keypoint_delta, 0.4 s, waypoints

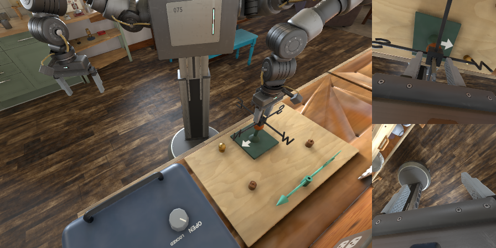R -400 376 536, 0 100 0, -100 0 -5, 110. L 257 513 489, 0 100 0, -85 0 -53, 48. Camera 679, -5 74 67, 100 7 0

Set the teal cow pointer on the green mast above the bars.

R500500501 L534446445520500479480500520
